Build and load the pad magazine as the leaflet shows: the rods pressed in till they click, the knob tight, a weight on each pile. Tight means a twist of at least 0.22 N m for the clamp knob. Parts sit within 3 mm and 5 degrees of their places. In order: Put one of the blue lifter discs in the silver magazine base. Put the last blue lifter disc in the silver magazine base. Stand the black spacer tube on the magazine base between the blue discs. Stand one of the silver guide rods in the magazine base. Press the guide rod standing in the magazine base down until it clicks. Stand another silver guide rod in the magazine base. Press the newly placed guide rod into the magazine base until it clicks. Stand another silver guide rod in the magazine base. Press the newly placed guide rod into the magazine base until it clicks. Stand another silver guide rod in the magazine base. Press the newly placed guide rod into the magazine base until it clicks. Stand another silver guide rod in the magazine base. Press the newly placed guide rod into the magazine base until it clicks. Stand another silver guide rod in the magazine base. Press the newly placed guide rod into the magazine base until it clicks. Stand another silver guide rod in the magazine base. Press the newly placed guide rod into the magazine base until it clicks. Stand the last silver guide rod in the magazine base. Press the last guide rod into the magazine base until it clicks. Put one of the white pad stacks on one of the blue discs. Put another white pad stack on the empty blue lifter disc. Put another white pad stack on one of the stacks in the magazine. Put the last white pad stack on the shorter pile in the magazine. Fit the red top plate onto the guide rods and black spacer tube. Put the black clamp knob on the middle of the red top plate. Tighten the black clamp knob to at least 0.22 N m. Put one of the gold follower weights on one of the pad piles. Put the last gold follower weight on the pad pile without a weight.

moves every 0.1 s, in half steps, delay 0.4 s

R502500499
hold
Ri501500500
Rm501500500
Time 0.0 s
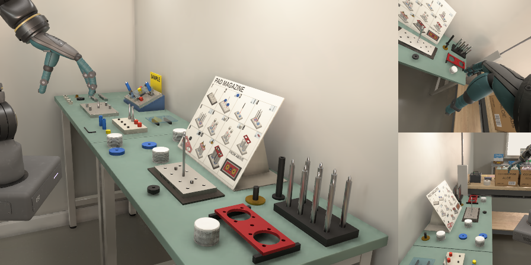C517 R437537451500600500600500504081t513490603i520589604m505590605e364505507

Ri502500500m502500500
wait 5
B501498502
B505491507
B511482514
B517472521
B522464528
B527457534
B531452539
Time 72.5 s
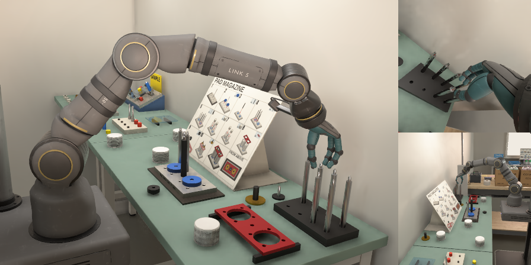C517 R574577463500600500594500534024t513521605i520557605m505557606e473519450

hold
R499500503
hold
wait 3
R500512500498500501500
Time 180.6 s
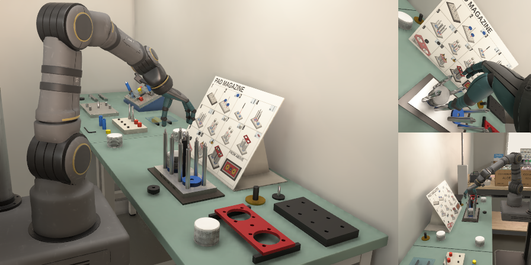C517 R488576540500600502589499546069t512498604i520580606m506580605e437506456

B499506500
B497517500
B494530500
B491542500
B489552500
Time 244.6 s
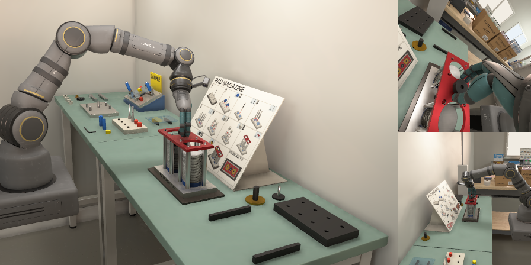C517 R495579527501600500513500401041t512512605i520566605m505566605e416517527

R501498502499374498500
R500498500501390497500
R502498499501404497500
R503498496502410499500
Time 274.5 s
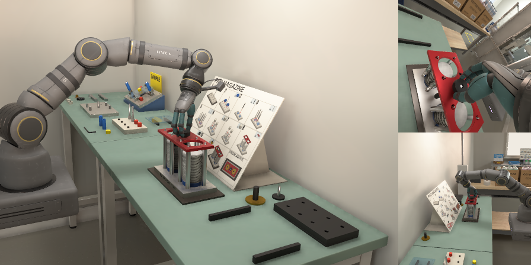C517 R494580527501600500451501413032t511517605i520561605m505561605e429529533

R500498500498366501500
R502498499498360501500
R501500502498358501500
R501500502500358500500
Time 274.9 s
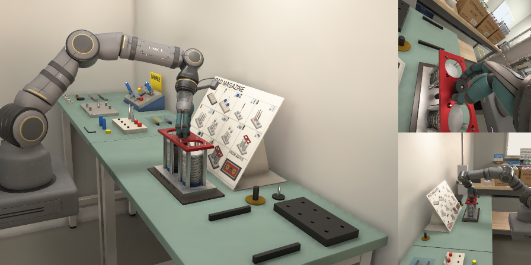C517 R495580527501600501485501401041t512512605i520566606m505566605e423524533

R499500503499358498500
R499500503501362497500
R500500500500374500500
R500498500500390500500
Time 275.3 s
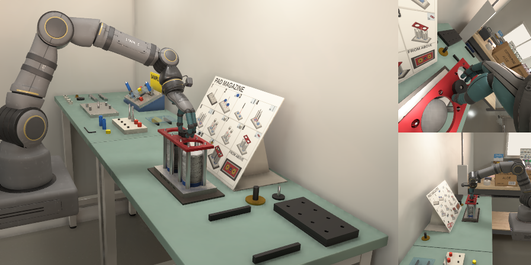C517 R495580527500600500559500419042t512512605i520567606m505567605e408512522

R502498499500402500500
R504496498502410499500
R505498497502412499500
R505496497502412499500
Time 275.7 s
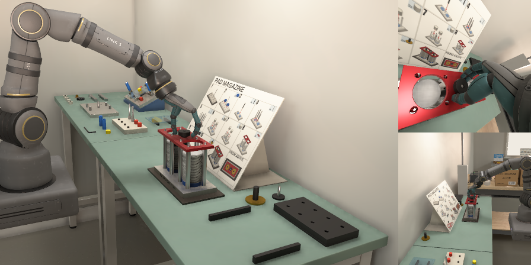C517 R494580528499600500598501482042t512512605i520567606m505567605e400506506

R504498498502402499500
R503496501502386499500
R504496503504372498500
R504496503504362498500
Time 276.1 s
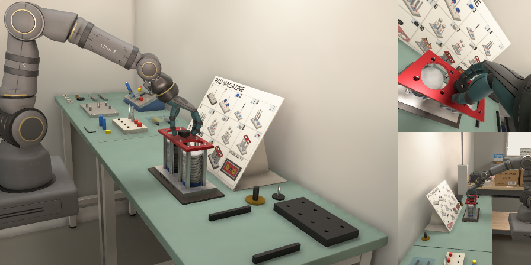C517 R494580527499600499594501533042t512512605i520567606m505567605e399506503

R503498501504358498500
R501500502503358501500e615562529
R498502501501358502500
R497504499499358503500
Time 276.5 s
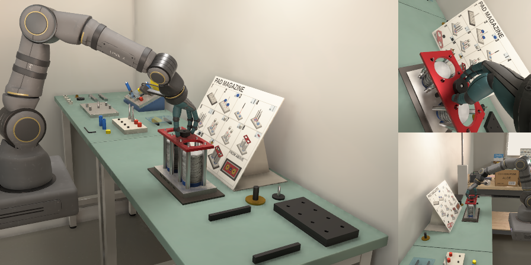C517 R494580527500600499556501583042t512512605i520567606m505567605e406507507

R498502496499368503500
R498502496499384503500
R499500498501416502500
R499500498501452502500
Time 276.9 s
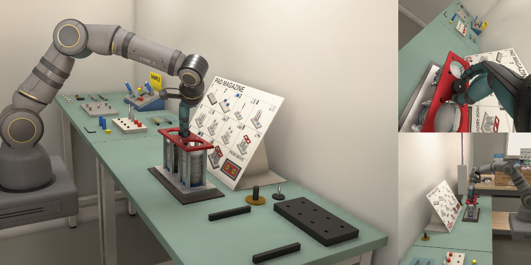C517 R495579528501600499480501598042t512512605i520567606m505567605e424516512

hold
hold
hold
Rt500502500i500499500m500499500
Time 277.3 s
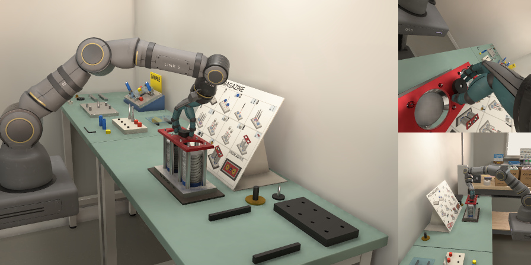C517 R494580528501600500427500568042t512512605i520567606m505567605e437527513

R500500500500502500500t500507500i500495500m500495500
R500500500500504500500
R500500500500506500500i500494500m500495500
R499500498500508500500t500500499i500494500m500495500
R499500498500508500500i500494500m500495500
R499500498500512500500i500494500m500495500
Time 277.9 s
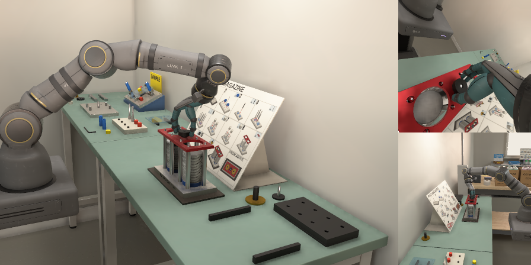C517 R494580528500600500424500564039t512514605i520566606m505565605e439529513

R500500500500532500500t501504499i500497499m500498499
R502500499500560500500t502514498i499494498m500495498e466466500
R502500499500592500500t503522495i498491497m500492496
R502500499500616500500t503525494i498489497m500490496
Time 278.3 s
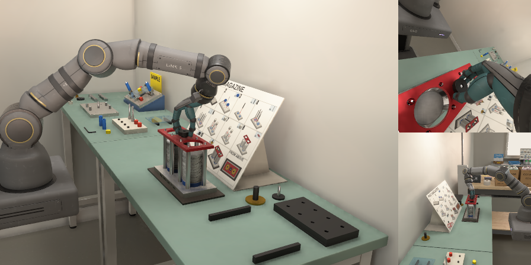C517 R494580528500600500426500567031t512516604i520559606m505559606e438528513

R502498499500630500500i498488497
R502498499500636500500
R502498499500636500500m499490497
R502498499502636499500
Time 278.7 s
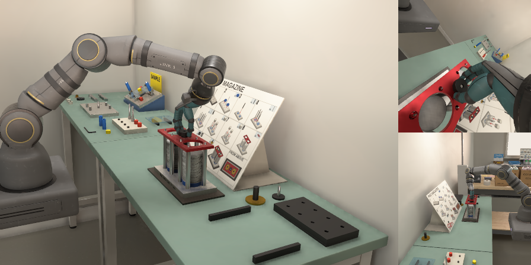C517 R494580528500600500447500585028t512517604i520558605m505558605e434524513

R502500499502634499500
R501500497500632500500
R501500497499618498500
R502500499499604498500
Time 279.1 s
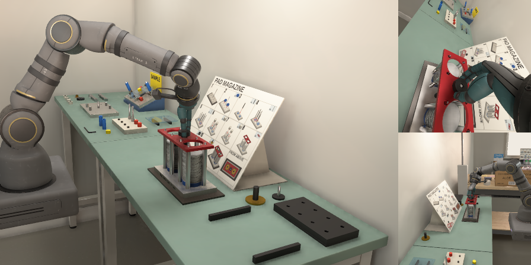C517 R495580528500600499519501598027t512518604i520558605m505557605e418512511

R502500499501592497500
R502500499501586497500
R502500499501586497500
R504498498499588498500t507522494i498487496m500488496
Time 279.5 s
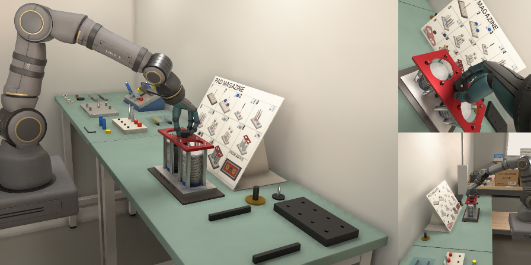C517 R494580527499600499581501559027t511519604i520558606m504558605e402506505

R505498497497590499500
R504498495497590499500t510521494m500487495
R504498495496574497500
Rt511522493
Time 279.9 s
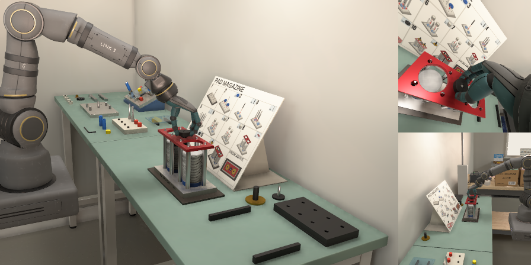C517 R494580528499600501599500513027t508519604i520558606m505559605e398506503

R502498495497522499500
hold
hold
Rt512523493
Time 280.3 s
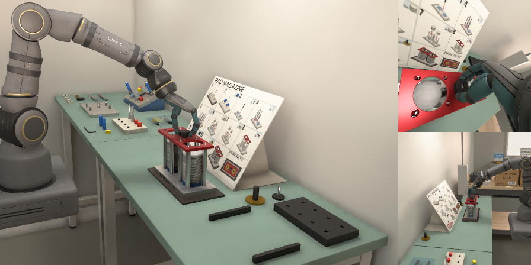C517 R495580528500600501594500466027t508519604i521557605m506559605e400506507

R501498493500508500500
R501498493500528500500
R501498493500548500500
R501498493498564501500t512523493e522516554
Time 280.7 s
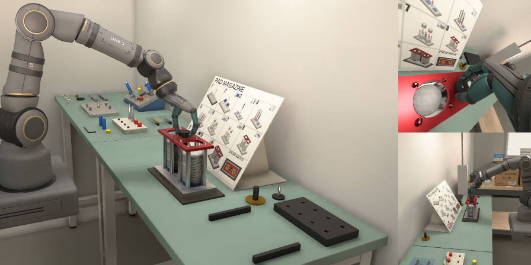C517 R495580528501600500591499458026t508519604i521556605m506559605e401506509

R499498494498566501500
R499498494498550501500
hold
Rt512523493m498486494
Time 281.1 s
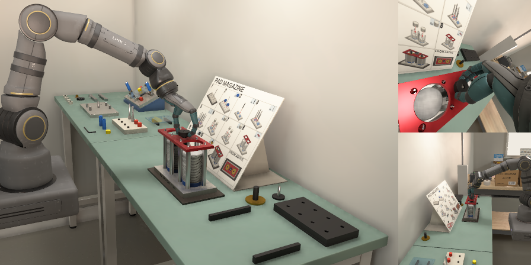C517 R495580528501600501584500445026t509519604i521556605m506559605e402507511

hold
hold
Rt510516496i498493498m498490497
R498498492498506501500t503505499i499498499m500497499
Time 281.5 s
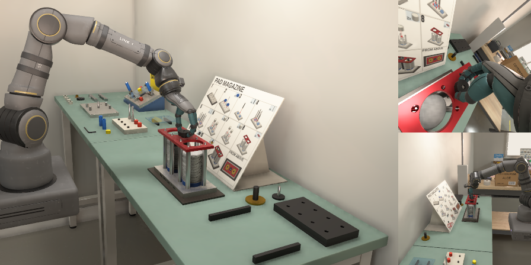C517 R495580528501600500568500427026t509519604i521555605m507560605e405509518

Rt500499500i500501500m500501500
R498494492498504501500t500499500i500502500
R498476492t500498500i500502500m500502500
R502458495501498502500t500498500i499502500m500502500
R524446494500486500500t501495500i499507500m500506500
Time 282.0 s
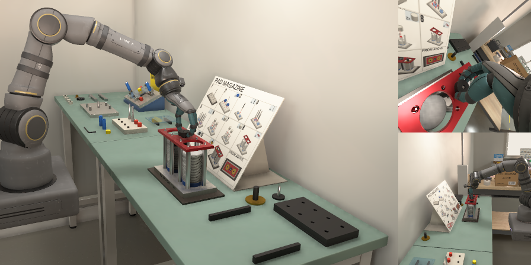C517 R495580528501600500567500426027t509519604i521555605m506560605e405509518

R551454493500474500500t502493500i499510500m500507500
R585488488498468501500t503495500m499505500
R607522483498466501500
R621548476500464500500
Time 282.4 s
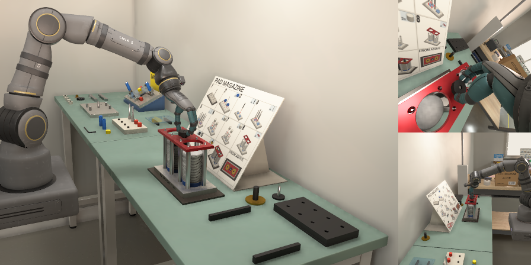C517 R495577527501600500566500425032t509516604i521559605m506562605e405509518

R625560466500464500500
R622562452502464499500
R615564440502464499500
R606564422501464497500
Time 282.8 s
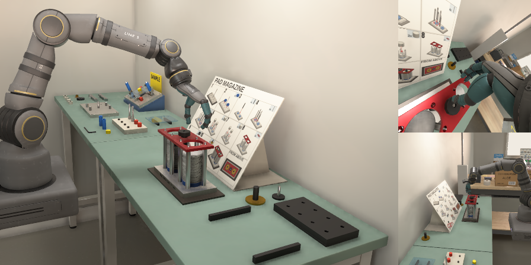C517 R505573526500600500577500436046t512510604i520568605m506568605e410511520

R597564411501464497500
R587564405501464497500
R579564407502466499500
R559564427502470499500
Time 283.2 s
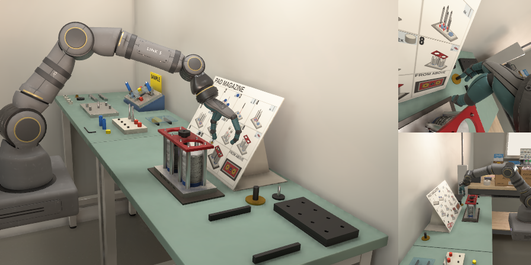C517 R525583519499600500588501453046t512510604i520568605m505568605e425519521

R538560452502476499500
R517542477
R507524492
hold
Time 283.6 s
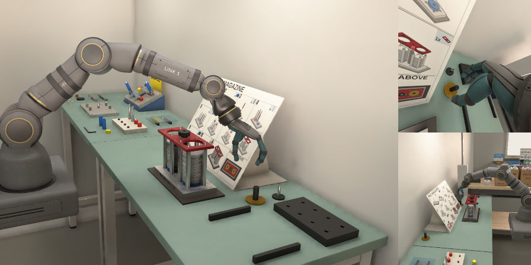C517 R540593505499600500596501472046t512510604i520568605m505568605e438528511

hold
hold
hold
R499516498499498498500t501506501i500495501m500495500
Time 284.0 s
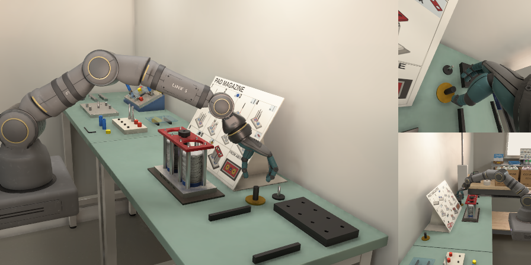C517 R545601499500600500598500482046t512510604i520568605m505568605e443533505

R499534498
R499550498i500495500m500495500
R500550500t500504500i500494500m500495500
R500536500t500502499i500497499m500499499
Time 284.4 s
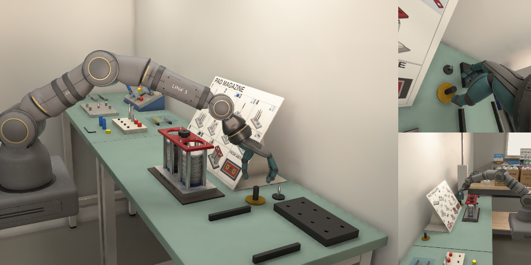C517 R545602499500600500598500482046t512510604i520568605m505568605e443533505

Rt500509498i499494499m500495499
Rt500501500i500498500m500499500
Rt500508498i499495499m500495499
Rt500498501i500501501m500500501
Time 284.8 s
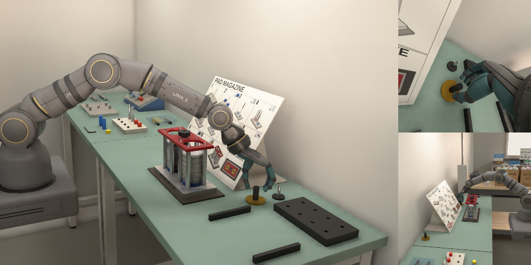C517 R545609499500600500598500483033t513516605i520562606m505562605e444535505

Ri500501500
Rt500501501i500497501m500496501
Rt500504500i500495500
Rt500505500i500495500m500494500
Rt500505500i500494500m500494500
Ri500494500m500494500
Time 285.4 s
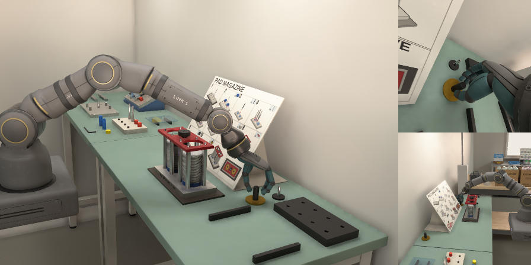C517 R545611499500600500598500483026t513520604i520558605m505559605e445536505

Rt500504500i500494500m500494500
Rt500499500i500493500m500494500
R500500500i500499500
Rt500505498i499497498m500498498
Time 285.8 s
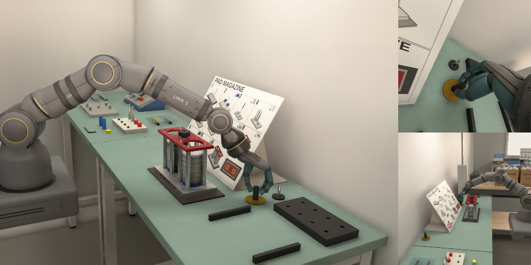C517 R545611499500600500598500483016t513524604i520553606m505553606e445536505

Rt501511497i499497498m500498498
hold
hold
hold
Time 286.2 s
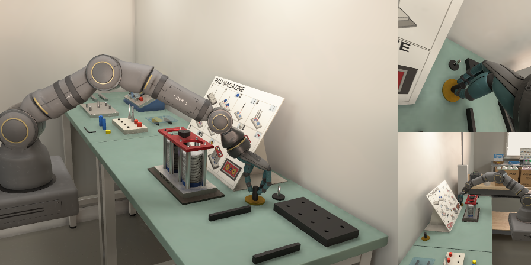C517 R545610499500600500598499483011t513524605i520548606m505547606e445536505

Rt500508498
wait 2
R500480500
R500460500
R500434500
R500416500
R500400500t501509498i499495498m500496498
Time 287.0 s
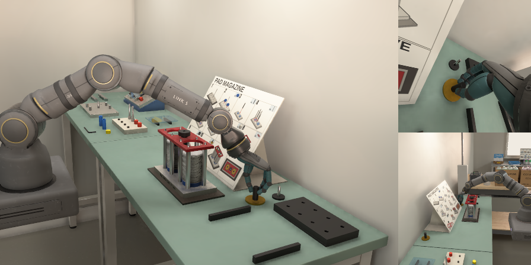C517 R545611499500600500598500483009t513526604i520549606m505548605e445536505

R498386501i499494498m499495498
R486380503t502511497m499495497
R469382510
R441400521
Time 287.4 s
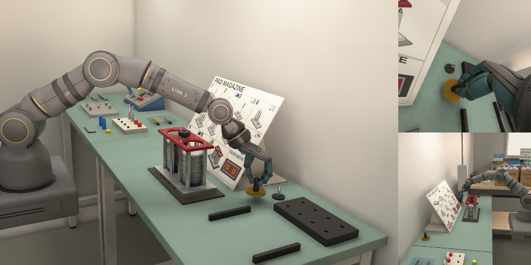C517 R545602499501600500598499483009t513527604i520549606m506548606e443533505

R414422530
R394446539
R384460542
R380468542
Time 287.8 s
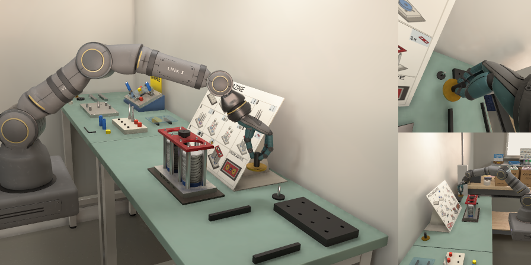C517 R543584500501600500598499483009t513527604i520548606m505548605e439527505

R380470542
R381472541
R388478540
R414500530t500510497i498493498m500497499
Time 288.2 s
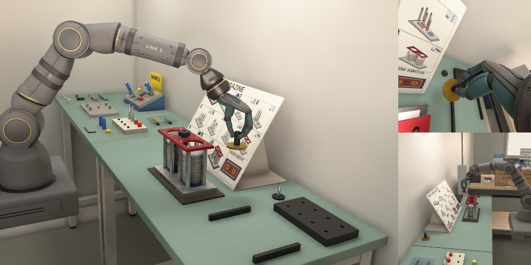C517 R528573505501600500598499483008t513527604i521549606m505547605e423515507

R442520520
R473526510
hold
hold
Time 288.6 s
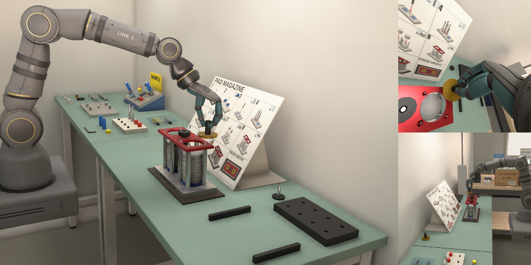C517 R509568512501600500598499483008t513527604i521549606m505547605e405507504

hold
R500500500
hold
R500500500502502499500
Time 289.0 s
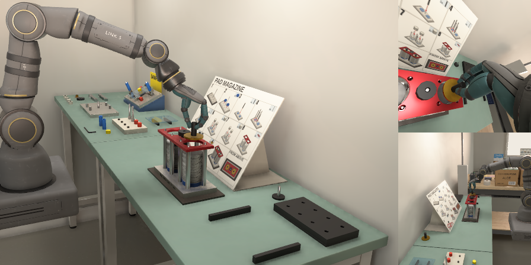C517 R501571515501600500598499483008t513527604i520548606m505548605e400506503

R497502499504502498500
R497508499505502497500
R497516499
R500522500
R502528499
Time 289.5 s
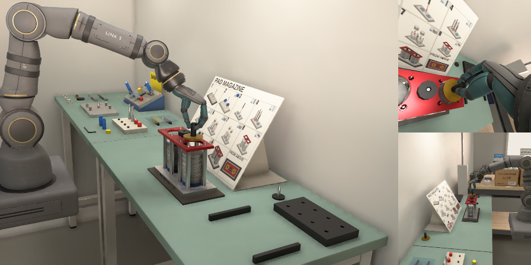C517 R501571515501600500598499482008t513527604i520548606m505548605e400506503

R502530499
R502530499
R500530500
R500528500
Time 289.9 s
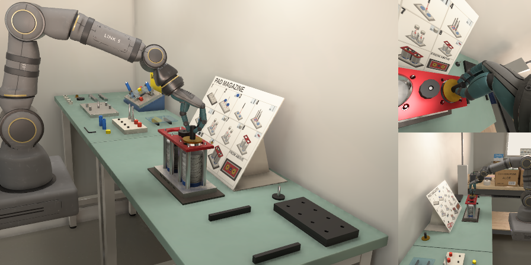C517 R501574515502600502598499482008t513527604i520548606m505548605e399506502

R500524500
hold
hold
R502500499
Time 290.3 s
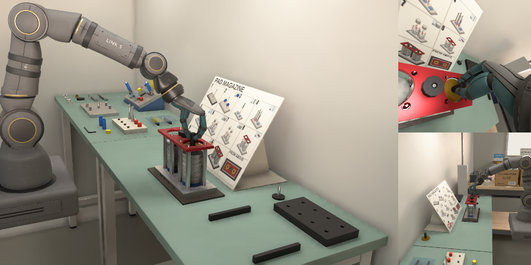C517 R501579515502600502598499482008t513527604i520548606m505548605e401506503

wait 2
Rt501505499i499496499m500498500
R502500499500502500500t501500500i500500501m500499500
Rt500499500i500501500m500501500
R502500499500500500500t500499500i500502500m500502500
R500488500t500498500i500502499m500503500
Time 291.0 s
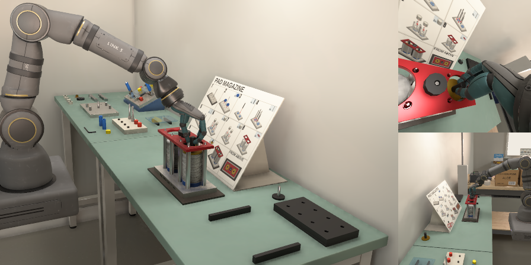C517 R501582515502600502598499482008t513527604i520548606m505548605e402506504

R500474500t500498500i500503500m500504500
R500454500t500492500i500510499m500510500
R502442499t500494500
R502442499t500496500i500507499
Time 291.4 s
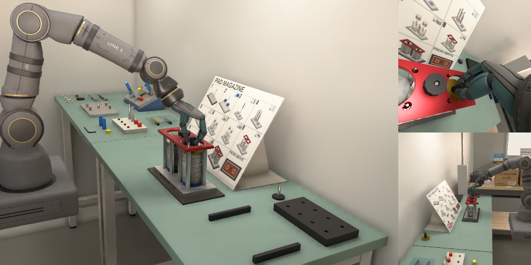C517 R501582515502600502598498481012t513525605i520550606m505549605e402506504

R503450501m501503500
R501468502
hold
hold
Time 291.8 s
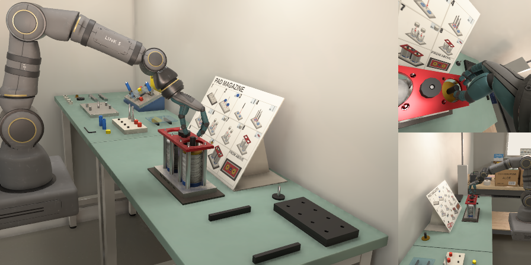C517 R501574515502600502598498481027t513519605i520559605m505558605e400506503

R502498499i500499500
hold
hold
B501504500
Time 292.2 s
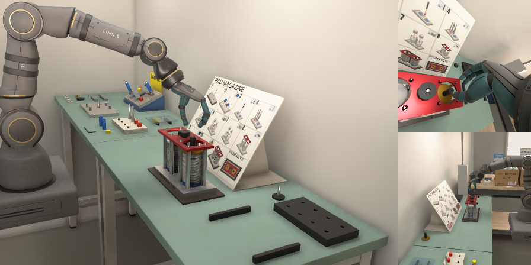C517 R501569515502600502598498481029t513519605i520560605m506560605e398506502

B504514500
B508528501
B512541502
B515551502
B517557502
